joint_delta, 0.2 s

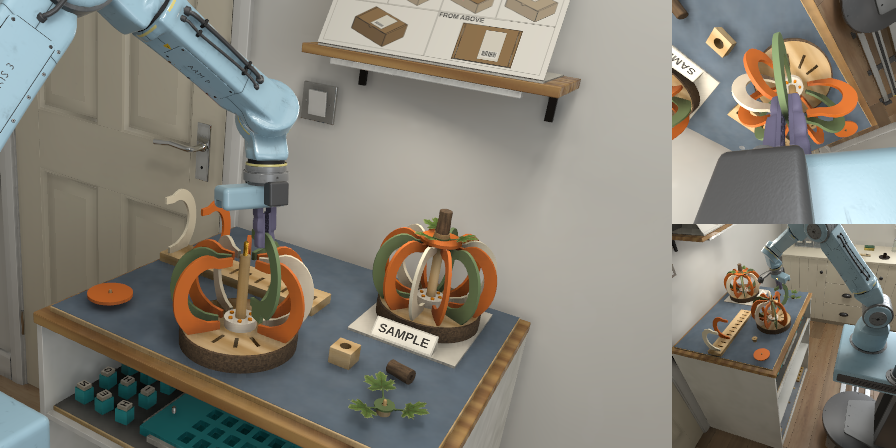R joints -5 34 -28 98 -10 62 79, 544 -157 227, -9 -15 -99, -88 48 0, 5. Torso joints 592. Base. Camera -264 -664 610, 85 41 -34, 47 -87 12

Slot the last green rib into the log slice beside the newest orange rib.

R504520504515524462514495 B500500500
